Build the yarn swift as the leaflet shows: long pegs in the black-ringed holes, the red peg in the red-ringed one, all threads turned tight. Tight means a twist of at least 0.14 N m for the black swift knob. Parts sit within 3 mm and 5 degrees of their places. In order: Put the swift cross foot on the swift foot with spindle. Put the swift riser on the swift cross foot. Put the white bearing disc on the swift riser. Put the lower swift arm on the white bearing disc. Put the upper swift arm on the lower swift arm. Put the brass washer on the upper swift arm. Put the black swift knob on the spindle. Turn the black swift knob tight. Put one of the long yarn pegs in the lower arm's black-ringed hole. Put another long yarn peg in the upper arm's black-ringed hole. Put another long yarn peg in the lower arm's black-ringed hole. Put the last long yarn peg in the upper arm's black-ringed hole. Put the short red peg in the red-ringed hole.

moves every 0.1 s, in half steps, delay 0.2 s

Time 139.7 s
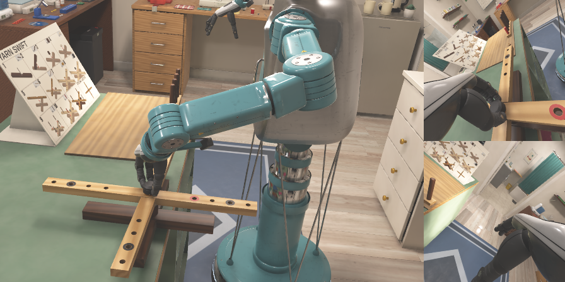C527 R520602697500600500402500520096t515488623i521606624m504606625e611527700 L476632453499600500536501407022t517472624i524436625m506435624e546562446

L500508500499558496500
L502508499499546498500
L502508499497536499500t495466485i497519493m501515494
L502508499497530499500
L502506499499524498500
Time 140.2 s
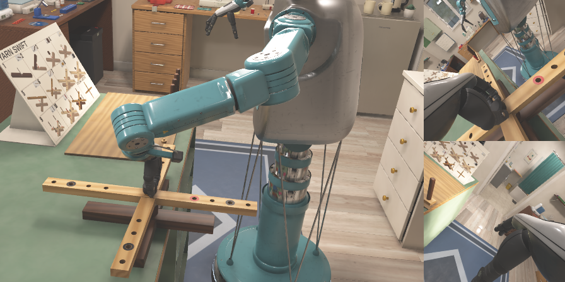C527 R520602697500600500402500520096t515488623i521606624m504606625e611527700 L476632453499600501488501401021t523471623i524435625m504437624e532562449

L502508499499516498500t492466485i498520493
hold
L502506499497504499500
Lt490466485i497519493
hold
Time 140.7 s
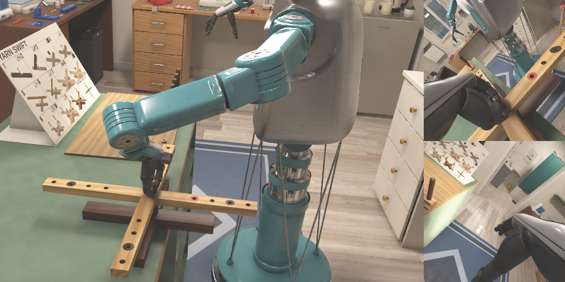C527 R520602697500600500402500520096t515488623i521606624m504606625e611527700 L476632453500600501477501403021t523472623i524435625m505436625e529563450

hold
L502508499499512498500t489466485m500515493
L502508499499522498500
L502506499497526499500t488466485i497518494
L500506500497526499500
L500506500499518498500t486467485m502516493
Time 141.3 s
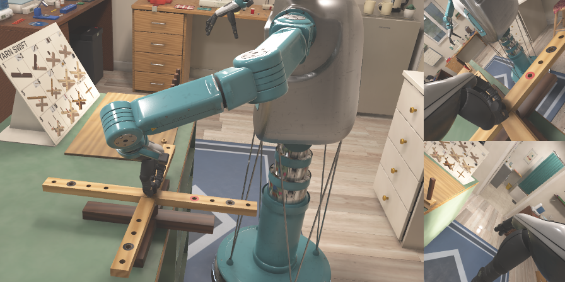C527 R520602697500600500402500520096t515488623i521606624m504606625e611527700 L476632453500600501468501405020t522471623i524436625m504436625e527563451

hold
hold
Lt487467485i497516494m500518492
hold
hold
